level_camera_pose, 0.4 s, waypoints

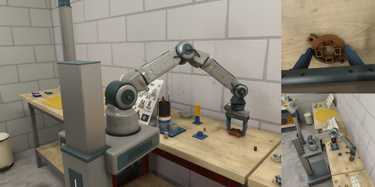R 498 479 1121, 0 100 0, -61 0 80, 77. Base. Camera 500, -1 22 97, 100 3 0
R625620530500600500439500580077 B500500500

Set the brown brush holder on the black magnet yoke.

R614605533500600500446500584067
